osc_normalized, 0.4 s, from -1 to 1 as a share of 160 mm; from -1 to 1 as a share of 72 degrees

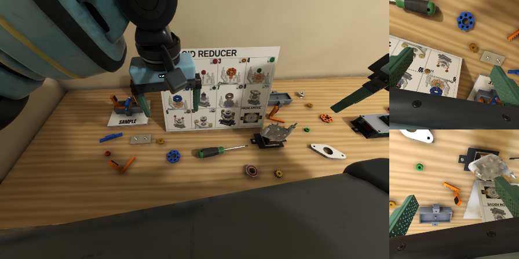R 392 -478 211, 8 18 -98, -30 94 15, 110. L 432 8 227, 0 0 -100, 0 100 0, 110. Base. Camera 196 -12 466, 56 -9 -82, -16 -99 0

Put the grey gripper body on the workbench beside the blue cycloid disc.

[0.162, 0.028, -0.073, -0.030, 0.002, 0.142, -1.00, 0.000, 0.000, 0.000, 0.000, 0.000, 0.000, -1.00, 0.000, 0.000, 0.000]
